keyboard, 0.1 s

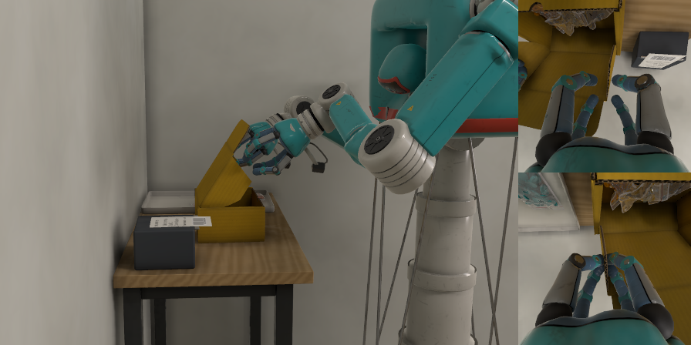R -68 226 1467, -79 57 -23, -24 -63 -73, 4, tips 0 -8 121, 7 0 123, 0 9 121, -7 0 122. L -11 198 1274, -82 57 10, 38 66 -65, 32, tips 0 23 122, 23 0 123, 0 -22 123, -23 0 123. Base. Camera 368, 0 17 99, 100 -1 0

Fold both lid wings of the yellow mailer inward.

R> x4 L> d8 r5 w2 i5 q2 ring 2 0 0
